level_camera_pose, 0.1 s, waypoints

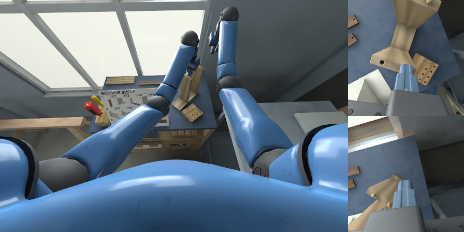R 245 457 710, 1 93 37, 100 0 -2, 0. L 100 508 571, 14 97 21, 83 0 -56, 0. Base. Head -2 62. Camera 1677, 0 88 47, 100 0 0
R561614427501593537600500498000 L525627393514597521583500444000 B500500500 E500500

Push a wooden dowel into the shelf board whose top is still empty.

R561614427500593537600500498000 L525632393515597521583499444000 E502499
